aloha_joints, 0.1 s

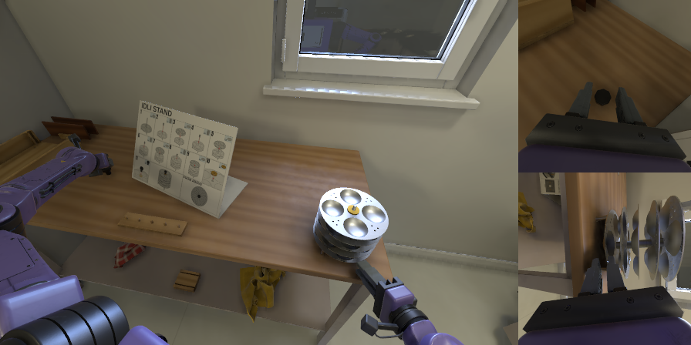R joints 69 66 74 130 -35 34 -3, 477 -85 852, 72 61 -33, 25 21 95, 14. L joints 135 89 23 54 -92 -28 -144, 440 880 873, 50 59 -63, 76 -65 0, 44. Torso joints 689. Base. Head 27 41. Camera 124 38 1412, 67 34 -66, 45 -89 0
[2.360, 1.557, 0.400, 0.936, -1.603, -0.488, -2.521, 0.47, 1.209, 1.144, 1.299, 2.276, -0.603, 0.594, -0.048, 0.15, 0.689, 0.000, 0.000, 0.000, 0.469, 0.722]

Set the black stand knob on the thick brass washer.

[2.254, 1.494, 0.339, 0.908, -1.508, -0.374, -2.527, 0.47, 1.228, 1.088, 1.301, 2.232, -0.571, 0.603, -0.056, 0.15, 0.689, 0.000, 0.000, 0.000, 0.469, 0.722]
